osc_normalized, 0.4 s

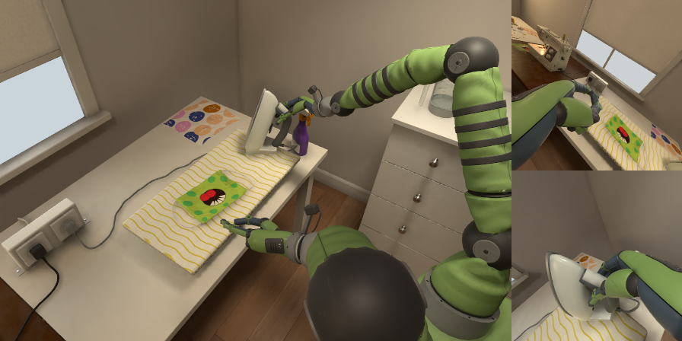R 747 -441 246, 63 46 -63, 52 -85 -10, 12, tips 15 37 147, 22 67 144, 6 60 143. L 540 -1 296, 65 -55 -53, -64 -76 0, 0, tips 35 -91 109, 30 -119 143, 6 -30 68. Camera 225 456 1012, 41 -59 -70, -82 -57 1

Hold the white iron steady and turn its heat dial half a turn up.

[-0.001, -0.001, 0.000, 0.000, 0.000, 0.000, 0.69, -0.003, -0.050, 0.001, 0.000, 0.056, 0.005, 0.000, 0.026, 0.001, 0.000, -0.001, 0.000, 0.000, 0.000, 0.000, 1.00, 0.000, 0.000, 0.000, 0.000, 0.000, 0.000, 0.000, 0.000, 0.000]
